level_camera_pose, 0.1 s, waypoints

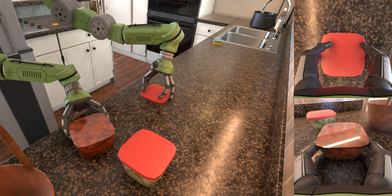R -170 416 405, 50 31 -81, -85 0 -53, 108, tips 18 -63 148, 18 61 147, -18 53 147, -18 -55 147. L 61 424 647, -21 93 -31, -82 0 57, 70, tips 18 50 147, 18 -36 147, -18 -69 146, -18 70 146. Camera 1354, 3 58 82, 100 -5 0
R458604351550531419415500447108t500500500i500500500m500500500r500500500 L515606412479593469418500557070t500500500i500500500m500500500r500500500

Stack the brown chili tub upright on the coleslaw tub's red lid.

R458604351550531420415500447094t500529502i500453497m500460496r500543496 L515605412479593469417500556070m500512503r500488503
